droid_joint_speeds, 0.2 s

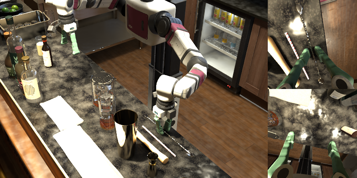R joints 108 0 14 -156 115 -152, 516 51 201, 0 0 -100, 0 -100 0, 100. L joints 23 76 59 -112 102 -114, 384 550 14, 1 1 -100, -100 -1 -1, 16. Torso joints 840. Camera 1030 1240 904, -47 -65 -59, -81 59 0

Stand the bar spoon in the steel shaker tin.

[0.33, 0.00, -0.71, 0.03, -0.37, -0.16, 0.00, -0.03, 0.02, 0.04, 0.03, -0.01, 0.03, 1.00, -0.002]
